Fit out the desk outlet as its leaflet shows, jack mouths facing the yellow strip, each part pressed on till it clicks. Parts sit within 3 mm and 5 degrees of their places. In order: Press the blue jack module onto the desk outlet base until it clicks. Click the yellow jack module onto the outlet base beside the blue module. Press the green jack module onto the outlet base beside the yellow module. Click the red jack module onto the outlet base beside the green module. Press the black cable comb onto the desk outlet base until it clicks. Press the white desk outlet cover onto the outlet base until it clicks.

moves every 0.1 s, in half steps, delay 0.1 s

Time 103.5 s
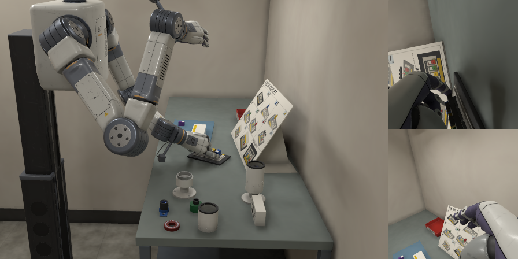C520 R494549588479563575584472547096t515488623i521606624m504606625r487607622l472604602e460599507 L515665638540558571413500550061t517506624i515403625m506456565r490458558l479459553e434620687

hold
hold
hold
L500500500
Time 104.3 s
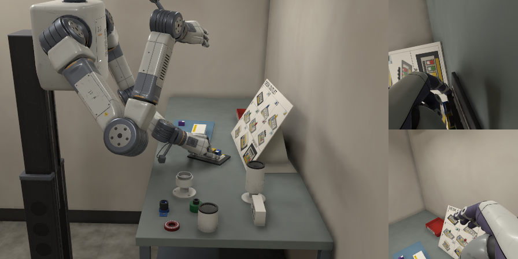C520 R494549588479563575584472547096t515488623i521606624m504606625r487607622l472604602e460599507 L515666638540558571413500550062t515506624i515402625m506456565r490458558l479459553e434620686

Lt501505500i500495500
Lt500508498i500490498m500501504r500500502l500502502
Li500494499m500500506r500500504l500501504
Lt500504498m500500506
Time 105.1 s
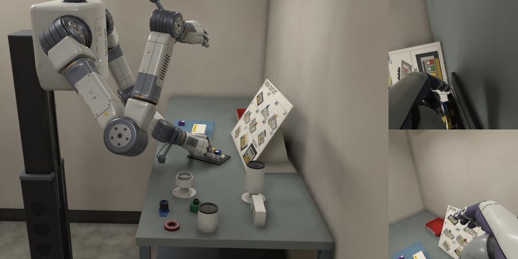C520 R494549588479563575584472547096t515488623i521606624m504606625r487607622l472604602e460599507 L515666638540558571413500550073t515514623i515394623m506457573r490458563l478460557e434620686

hold
Lr500501501
hold
Lr500501501
Lr500501501l501501501
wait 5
L500498500
L500490500
L500482500
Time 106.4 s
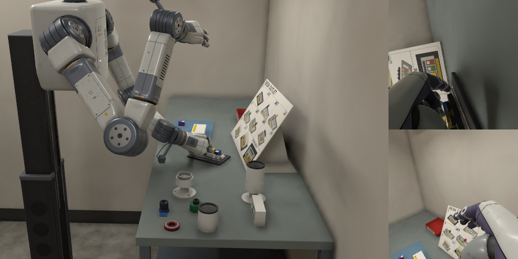C520 R494549588479563575584472547096t515488623i521606624m504606625r487607622l472604602e460599507 L515666638540558571413500550072t515513623i516395623m506457574r490460566l479461560e434620686

L500476500
L500476502498500502500t500495501i500510502e508494510
L502480502488500506500t500488501i500512502
L503488505479500512500t499488501i499511502
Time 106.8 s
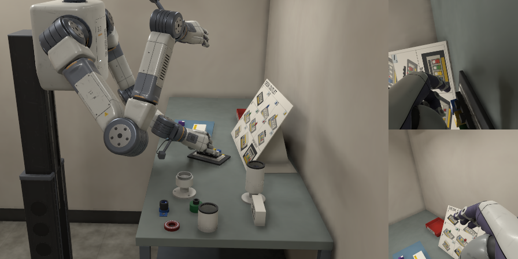C520 R494549588479563575584472547096t515488623i521606624m504606625r487607622l472604602e460599507 L515661638540558571413500550070t515511623i516397624m506457574r490460566l479461560e435619688

L503492505472500514500t499488500i499507500
L503494507470498516500t500494500i500505500
L501494504470498516500i500502500
L501496504472500516500t500492500i500508500m500500498r500500498l500499498
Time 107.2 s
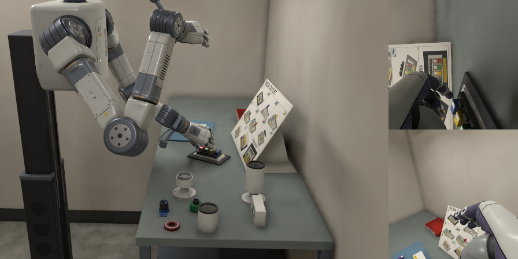C520 R494549588479563575584472547096t515488623i521606624m504606625r487607622l472604602e460599507 L515660638533574559413500549049t515497624i515410625m506457574r490460566l479461560e435618693

L503498505472500516500t500499500i500501500m500500501r500500501l500499500
L505500507470500516500m500500501r500500501l500500501
L503502505470500516500l500501501
L503502507472500514500
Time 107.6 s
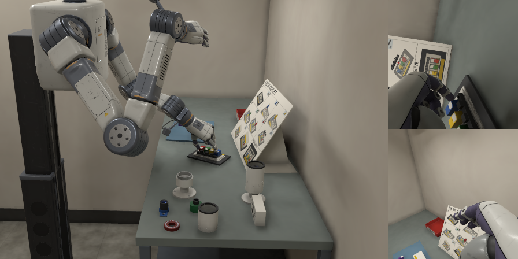C520 R494549588479563575584472547096t515488623i521606624m504606625r487607622l472604602e460599507 L515660639523588542413500549044t515494624i515412625m506457574r490460566l479460559e434615698

L502500502484500509500
hold
hold
L500500500t500499500i500501500
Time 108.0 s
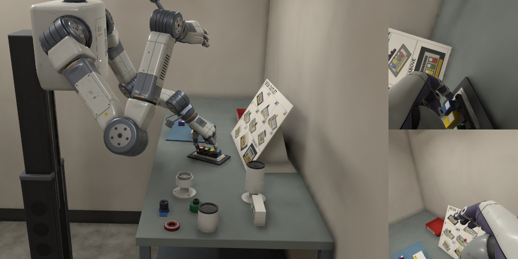C520 R494549588479563575584472547096t515488623i521606624m504606625r487607622l472604602e460599507 L515660639517594530413500549046t515495624i515411625m506457574r490460566l478461560e434614701

Lt500495500i500505500m500500499r500500499l501499499
Lt500497500i500503500m500500499r500500499l501500500
Lt500495500i500505500
Lt499500500i500499500m500500501r500500501
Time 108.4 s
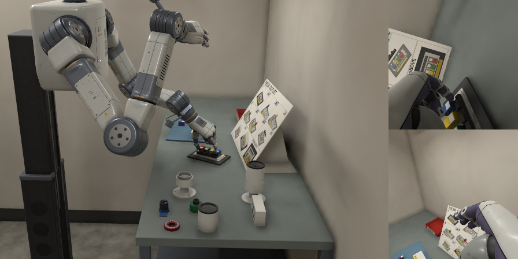C520 R494549588479563575584472547096t515488623i521606624m504606625r487607622l472604602e460599507 L515660639517594530413500549042t515492624i515415625m506456574r490460566l479461559e434614701

Li500499500m500500501
Lt500501500
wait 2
L500510500498498500500
L500518500
L500520500
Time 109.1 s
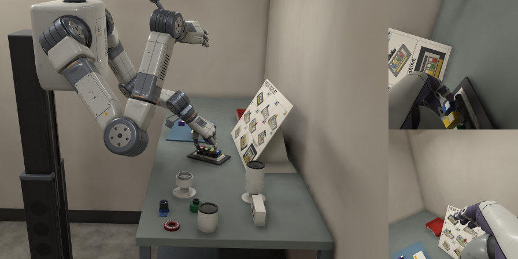C520 R494549588479563575584472547096t515488623i521606624m504606625r487607622l472604602e460599507 L515661639517594530413500549041t515492624i515414625m506457575r490460567l479461560e434614701

L500518500
L500518502
hold
Lt504499501
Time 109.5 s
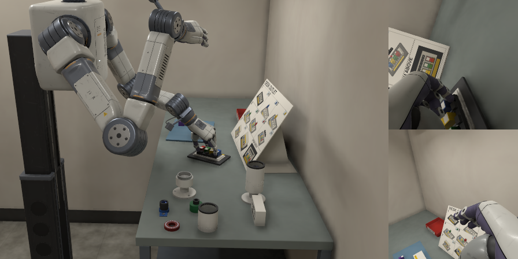C520 R493549588480563575584471547096t515488623i521606624m504606625r487607622l472604602e459599507 L515663638517594530412501548042t512493624i515416625m506457575r490460567l479461560e433615700

hold
L501514506t505504501i501492500
L501508506t505506501i500489500
L501500506t506507500i501487499
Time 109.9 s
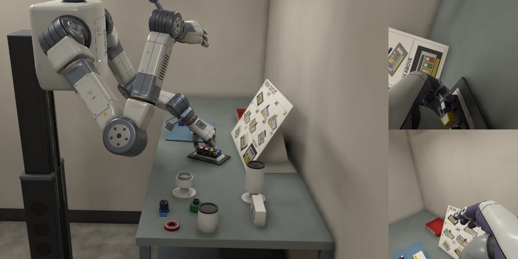C520 R493549588479563575584471547096t515488623i521606624m504606625r487607622l472604602e459599507 L515663638516594530412500548042t513493624i515416625m506457575r490460567l479461560e433615700

L501494504t505509500i500486499e504494511
L503484503t501504499i500486498
L503468505500498498500t498500500
L499456514502494498500t497499500i499501500
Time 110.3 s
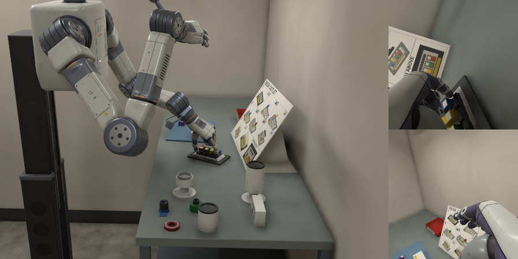C520 R494549588479563575584472547096t515488623i521606624m504606625r487607622l472604602e460599507 L515661639517594530412500548055t518500625i516404625m506457575r490460567l479461560e434614701

L493454541504488499500t498495501i500510502m500500499r500500499l500499499
L488460573507484497500t499498500i500508501m500500499l500499500
L483472601507480495500t500497500i500506501
L480478616509476496500t500495500i500505500m500500497r500500497l500500498
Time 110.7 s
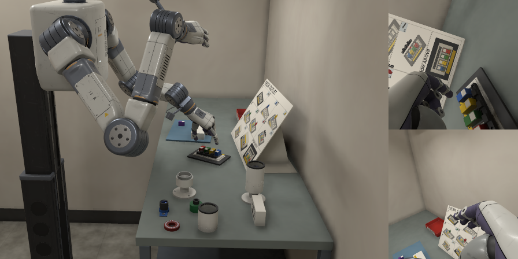C520 R494549588479563575584472547096t515488623i521606624m504606625r487607622l472604602e460599507 L514652648515593534409500542050t515497625i515408626m506456574r490460566l479461559e432611706

L479480620511476498500t500500499i500502500m500500501r499500500l500501500
L479480618511476498500t500496500i500506500m500500499r500500499l500500499e464452559
L482480617511476498500t500503500i500497500m500500502r500500502l500500502e466448558
L483482613509478498500l500500501e468450552
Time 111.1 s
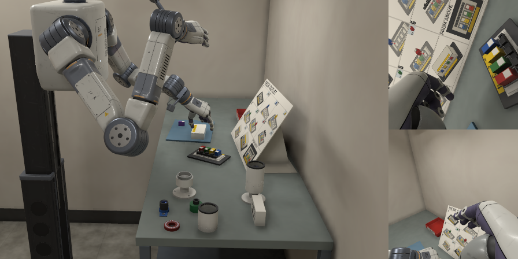C520 R494549588479563575584472547096t515488623i521606624m504606625r487607622l472604602e460599507 L510647673511590542403500525045t515495624i515413626m506457573r490460565l479461559e424603719

L484494597508480500500e470460540
L488508581506484499500e477468528
L494522554504490499500
L498528528504496501500
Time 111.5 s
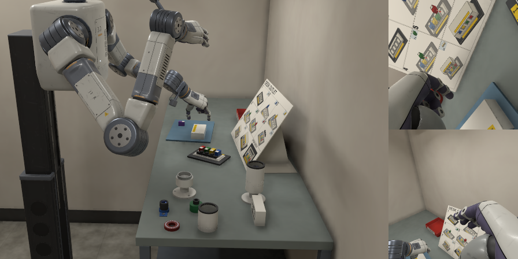C520 R494549588479563575584472547096t515488623i521606624m504606625r487607622l472604602e460599507 L507646694506588548401500511049t515497625i515409626m506457574r490460566l478461560e418594729

L500520510
L500508502
hold
hold
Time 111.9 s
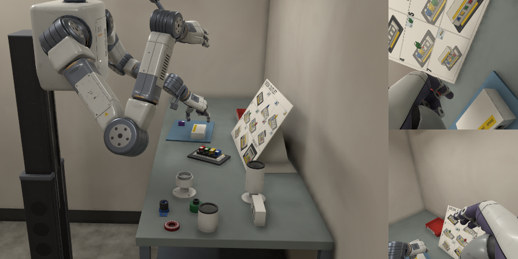C520 R494549588479563575584472547096t515488623i521606624m504606625r487607622l472604602e460599507 L507650698505587550400500509049t515497625i515409626m506456574r490460566l478461560e416593729

L500518508
L501534515
L500542516
L503538515
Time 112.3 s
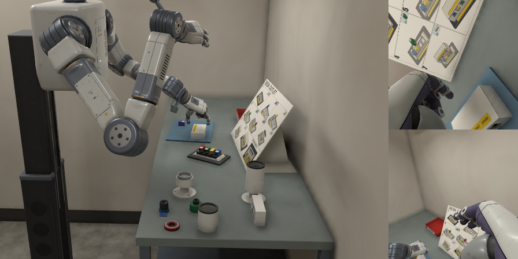C520 R494549588479563575584472547096t515488623i521606624m504606625r487607622l472604602e460599507 L507654700504587550400500509049t515497625i515409626m506456574r490460566l478461560e416594729

L501532513
L500526510t500497500i500503500
L500522508
L502520509i500503500
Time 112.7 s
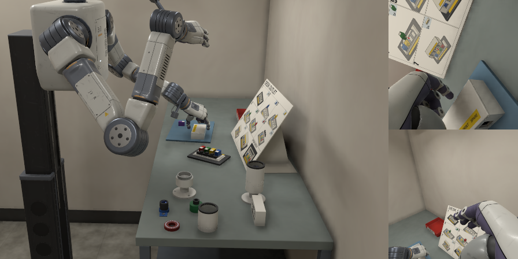C520 R494549588479563575584472547096t515488623i521606624m504606625r487607622l472604602e460599507 L507661703504587550400500510047t515496625i515411626m506456574r490460566l478461560e415596728

L501512504t500497500i500503500
hold
L500500500
Lt500498500i500503500r500500499
Lt500498500i500503500r500499500
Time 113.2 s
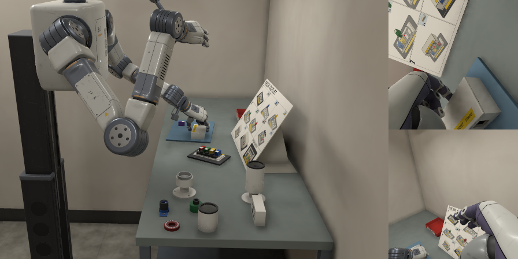C520 R494549588479563575584472547096t515488623i521606624m504606625r487607622l472604602e460599507 L507663704505587550400500510041t515492625i515415626m506456574r490460566l478461560e415596727

Lt500499500i500501500
Lt500496500i500504500m500500499r500500499l500500499
Lt500498500m500500501r500501500l501500500
Lt500492500m500500501
Lt500501500i500500499r500500501
Lt500497500i500504500m500500499r500499500
Lt500494499i500510499m500500497r500500497l500500498
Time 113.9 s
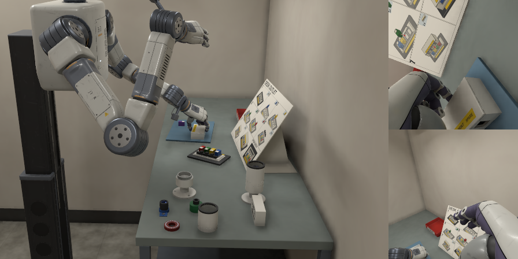C520 R494549588479563575584472547096t515488623i521606624m504606625r487607622l472604602e460599507 L507663704505587550400500510037t515489625i515418625m506457575r490460566l479461560e415596727

Lt501490499i501512499
Lt501490499i501510499m500500497r500500497l501500497
Lt501487499i501512499m500500497r500500497l501500497
Lm500500497r500500497
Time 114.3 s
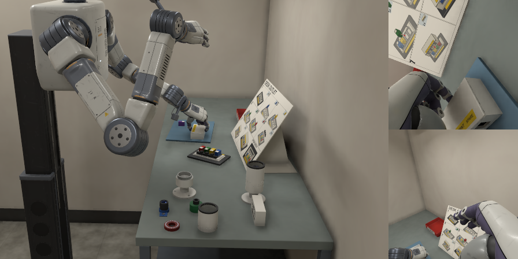C520 R494549588479563575584472547096t515488623i521606624m504606625r487607622l472604602e460599507 L507663704505587550400500510035t515489624i516420625m506456571r490460563l479461557e415596727

Lt500487499m500500497r500500497l500500498
Lm500500497r500500497l500500498
L500496500500502500500
L501476496498510500500m500500497r500499497l500499498
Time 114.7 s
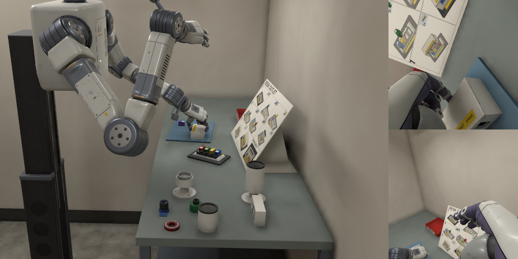C520 R494549588479563575584472547096t515488623i521606624m504606625r487607622l472604602e460599507 L507663704505587550400500510035t515488625i515420625m506456568r491460559l479461554e415596727

L501456488496520501500
L502450472489534502500m500500497l500499498
L505454458485548505500
L508462448482554506500m500499498r499499499l500499499
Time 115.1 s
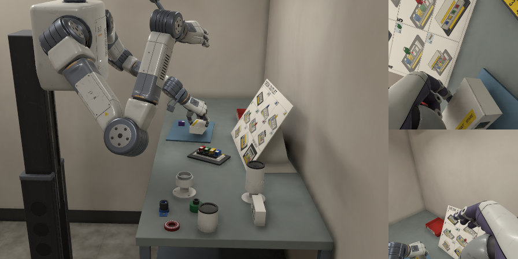C520 R494549588479563575584472547096t515488623i521606624m504606625r487607622l472604602e460599507 L508655699513589543404500528035t515488625i515420625m506456564r491459557l479460552e414589732

L510470445482556508500
L511474443481556510500
L510476445483556513500r500498499
L511478443487556511500
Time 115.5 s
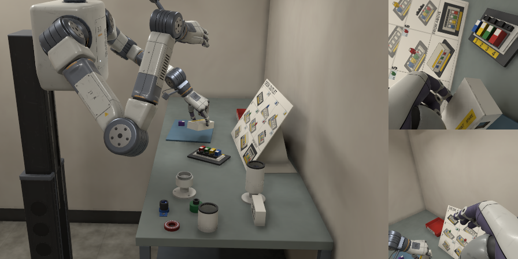C520 R494549588479563575584472547096t515488623i521606624m504606625r487607622l472604602e460599507 L510648687520595525423499564035t515488625i515420625m506455563r490459556l478459551e419577738

L513480441490556508500
L514484440495558505500
L512488439498560502500
L510492439500560498500
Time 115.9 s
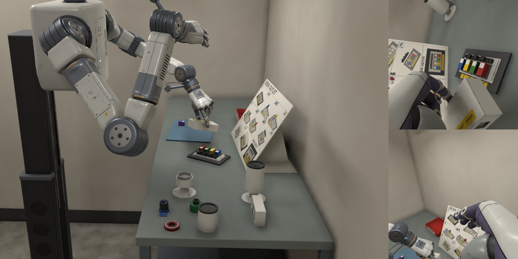C520 R494549588479563575584472547096t515488623i521606624m504606625r487607622l472604602e460599507 L512645674523597512456500590035t515488625i515420625m506455563r490457556l478459551e428574738

L510494439501558494500
L508498438501556488500
L507502440500556484500
L509504443500556482500
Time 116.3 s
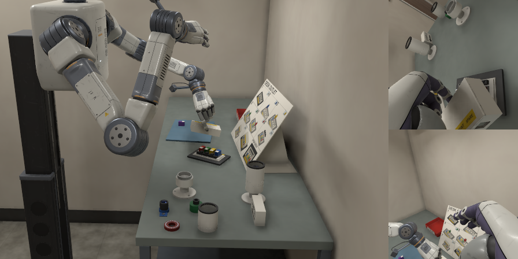C520 R494549588479563575584472547096t515488623i521606624m504606625r487607622l472604602e460599507 L514644661531595501496501600035t515488625i515420625m506455563r490457556l478459551e437579733

L509508445499556479500
L510514447495554478500
L510520449494552480500
L508526463495538487500
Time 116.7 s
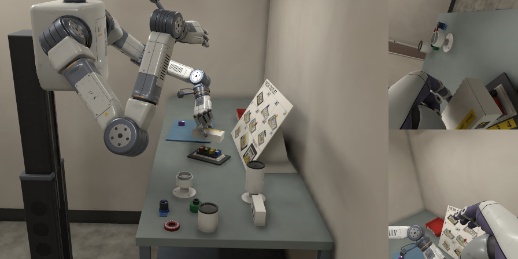C520 R494549588479563575584472547096t515488623i521606624m504606625r487607622l472604602e460599507 L516646648542589483536501593035t515488625i515420625m506455563r490457556l478459551e443586726

L505530479497522493500
L500522492
L498508498
L500500502500500498500
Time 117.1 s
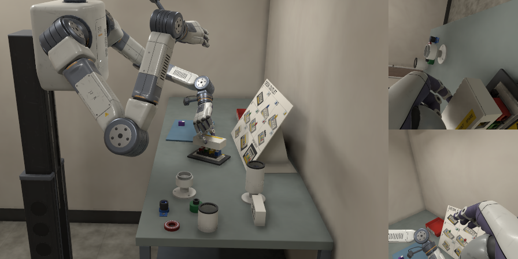C520 R494549588479563575584472547096t515488623i521606624m504606625r487607622l472604602e460599507 L517651644543587476549500587035t515488625i515420625m506455563r490457556l478459551e447591721

hold
L500500500
L500502500
L500516500500500502500
L502532500
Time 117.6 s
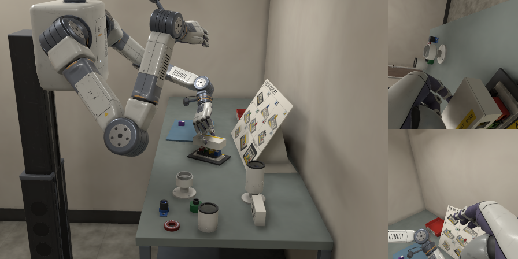C520 R494549588479563575584472547096t515488623i521606624m504606625r487607622l472604602e460599507 L517651644544587476549500587035t515488625i515420625m506455563r490457556l478459551e446591721

L502540498
L500536500
L500528500e501506494
L500520500e503502495
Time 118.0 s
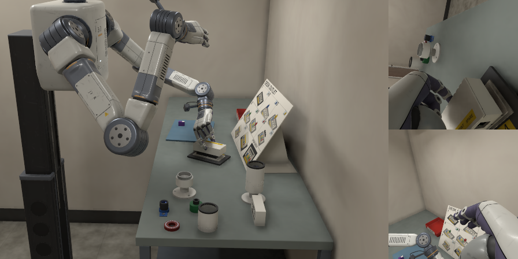C520 R494549588479563575584472547096t515488623i521606624m504606625r487607622l472604602e460599507 L517658644543587476549500587035t515488625i515420625m506455563r490457556l478459551e446594718

L500514500
L498512500
L498508500
hold
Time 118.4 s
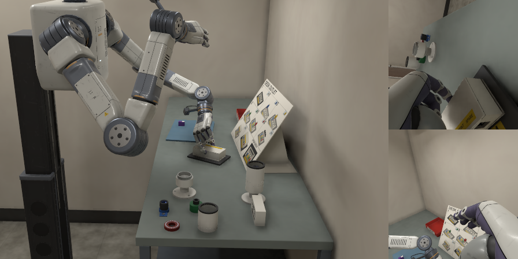C520 R494549588479563575584472547096t515488623i521606624m504606625r487607622l472604602e459599507 L517662644543587476549500587035t515488624i515420625m506455563r490457556l478459551e447595717

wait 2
Lt501494500i501506500
Lt499500500i500501500
Lt500502500i500498500
Lt500504500i500496500
L502502500t501507500i500491500m500501503r500501502l500501502
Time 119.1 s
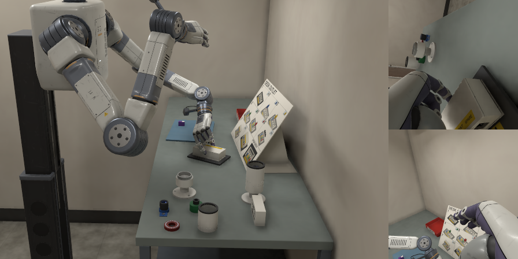C520 R493549588479563575584472547096t515488623i521606624m504606625r487607622l472604602e459599507 L517662644543587476549500587038t514490624i515419625m506455563r490457556l478459551e446595717

Lm500500506r500503503l501503503
Lt501503500i500496500m500500506r500502506l500502505
Lm500500506r500501504l500501503
L500494500m500501505r500500503l500500502
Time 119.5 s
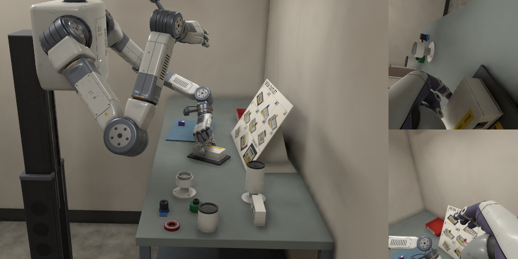C520 R494549588479563575584472547096t515488623i521606624m504606625r487607622l472604602e460599507 L517662644543587476549500587048t515496625i515411626m506456569r490460560l478461555e447595717

L500484500m500501504r500500502l501500502
L500476500m500500503r500500502
L500472500r500500502
L500474500501502504500t500489500i500511500r500500503l500500502
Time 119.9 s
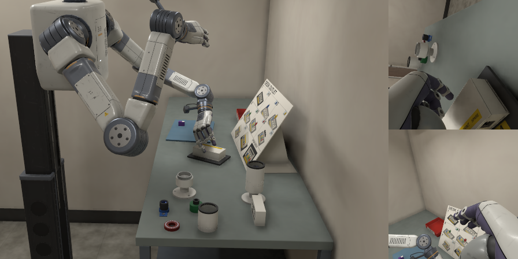C520 R494549588479563575584472547096t515488623i521606624m504606625r487607622l472604602e460599507 L517659644543587476549500587047t515496625i515411626m506457574r490460563l479461557e447594718

L502482500505502513500l500500502
L504492499510500519500t500490500i500511500
L505500497512500519500t500498500
L502504498509500514500t500498500i500503500
